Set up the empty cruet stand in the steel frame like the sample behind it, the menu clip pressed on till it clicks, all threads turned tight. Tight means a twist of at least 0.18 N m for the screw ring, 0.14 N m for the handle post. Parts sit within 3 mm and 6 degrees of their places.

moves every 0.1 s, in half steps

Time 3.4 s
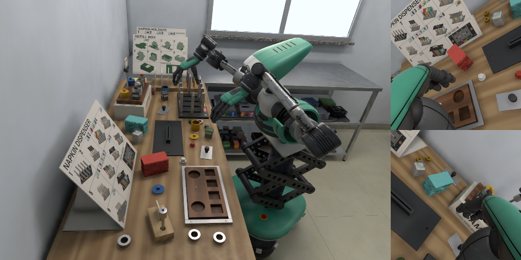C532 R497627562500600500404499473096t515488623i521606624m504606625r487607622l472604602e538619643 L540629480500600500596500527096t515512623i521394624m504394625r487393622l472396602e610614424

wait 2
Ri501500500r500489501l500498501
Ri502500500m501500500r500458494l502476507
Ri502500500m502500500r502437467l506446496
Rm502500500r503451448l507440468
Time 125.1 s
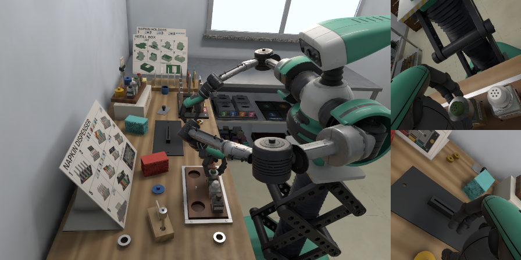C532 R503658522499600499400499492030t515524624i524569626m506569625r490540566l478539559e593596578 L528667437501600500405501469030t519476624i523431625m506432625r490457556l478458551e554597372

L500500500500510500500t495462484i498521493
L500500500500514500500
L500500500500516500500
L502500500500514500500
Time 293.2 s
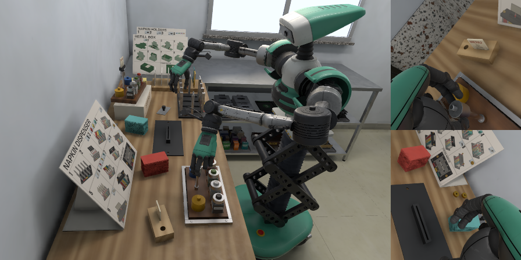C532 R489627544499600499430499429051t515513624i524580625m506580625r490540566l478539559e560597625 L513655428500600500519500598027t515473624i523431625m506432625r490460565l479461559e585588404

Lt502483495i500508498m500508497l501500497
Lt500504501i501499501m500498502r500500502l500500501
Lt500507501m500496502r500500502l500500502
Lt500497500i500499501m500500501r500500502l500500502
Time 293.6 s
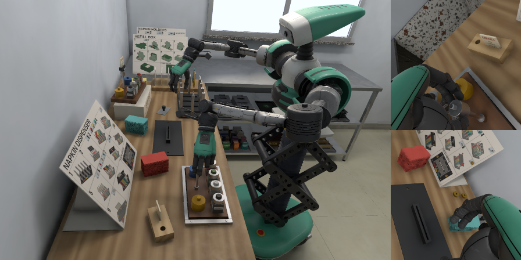C532 R489627544499600499430499429051t515513624i524580625m506580625r490540566l478539559e560597625 L513655428500600499509501600026t515473624i524433625m506432625r490460565l479461558e582588405

L502500498t502478493i499510497m499510496r500499499l500499499
L502498498502502498500t504464485i498517494m499518492r500500497l501500497
Lt504464483i498516494m499516493r500500497l501499497
Lt504464483i497517494r500500497
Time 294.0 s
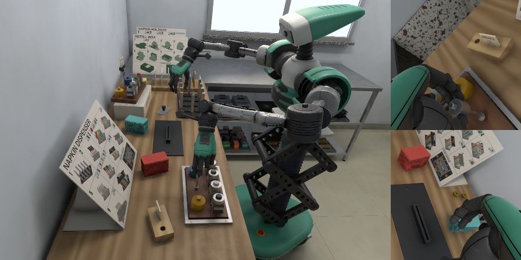C532 R489627544499600499430499429051t515513624i524580625m506580625r490540566l478539559e560597625 L513655428501600499510500600017t516468623i524436624m506437624r490460562l479461556e583588405

Lm500516493r500500497l500499498
L502496498502510500500l500500498
L502498498502544500500r500500497l500500498
L500498498502580500500l500499498
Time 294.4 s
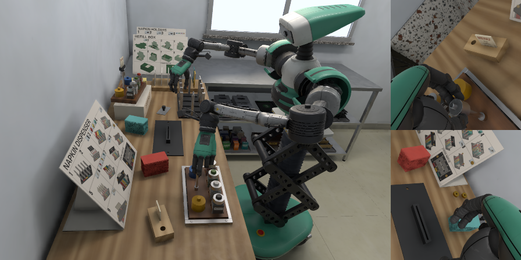C532 R489627544499600499430499429051t515513624i524580625m506580625r490540566l478539559e560597625 L514655428501600500522500598017t516468623i523436624m506436624r490460559l479460554e585588403

L502498498500598500500e581504459
L500498500500604502500r500499498l500499498
L500498500502606502500
L500498500502606500500
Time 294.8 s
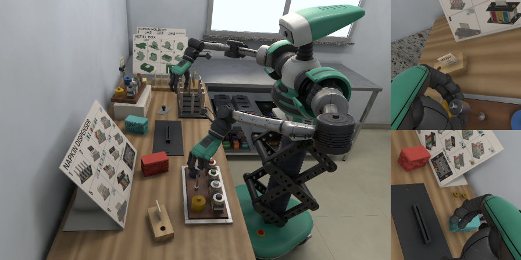C532 R489627543499600499430499429051t515513624i524580625m506580625r490540566l478539559e560597625 L514655427502600500580499560017t516468623i523436624m506436624r490459557l478459551e603590395

L500498500502604502500r499499499
L500498500502600502500
L500498500502594502500
L500498500502588502500e512496496
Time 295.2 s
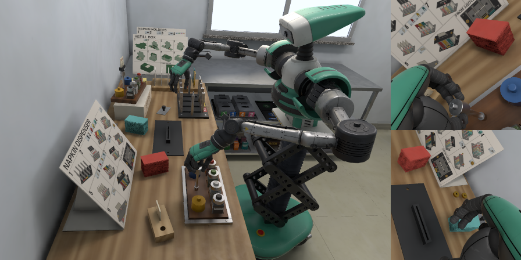C532 R489627543499600499430499429051t515513624i524580625m506580625r490540566l478539559e560597625 L514656427502600499600498493017t516468623i523436624m506436624r490458556l478458551e614593393

L500498502502584502500
L500498502502584502500
L501498504502586500500
L501498504502592500500
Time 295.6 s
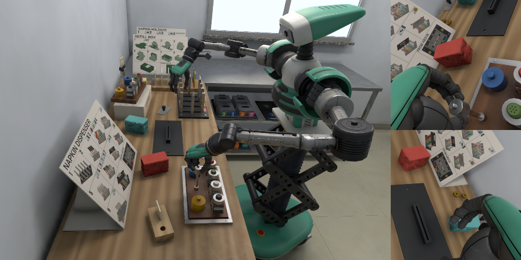C532 R489627543499600499430499429051t515513624i524580625m506580625r490540566l478539559e560597625 L514656427501600500578499438017t516468623i523436624m506436624r490458556l478458551e610592394

L501498504502596500500
L501498504502580502500
L501498504500556502500e452496515
L502498502500542500500
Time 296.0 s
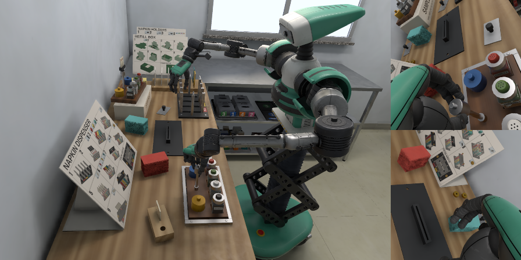C532 R489627543499600499430499429051t515513624i524580625m506580625r490540566l478539559e560597625 L514656427501600501538501407017t516468623i523436624m506436624r490458556l478458551e599591397

L502498502500540498500
L500498502500538498500
L502498502500538500500
L502498502500538500500
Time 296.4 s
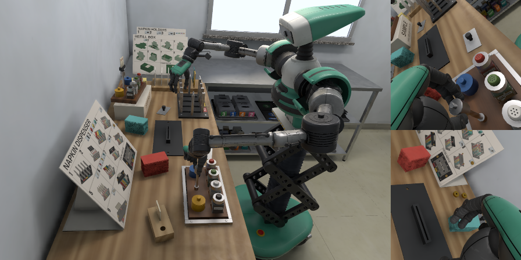C532 R489627543499600499430499429051t515513624i524580625m506580625r490540566l478539559e560597625 L513656427501600501507501400017t516468623i523436624m506436624r490458556l478458551e592592400

L502498502500538500500
L502498502498538500500e464496519
L502498502498540500500
L502498502500540500500
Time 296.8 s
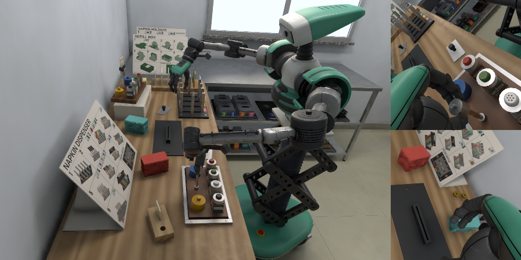C532 R489627543499600499430499429051t515513624i524580625m506580625r490540566l478539559e560597625 L513656427501600501483501401017t516468623i523436624m506436624r490458556l478458551e585592403

L502498502500538500500
L502498502498538498500t502465483r500499500
L504498499498538498500
L504498499500540500500e471494524
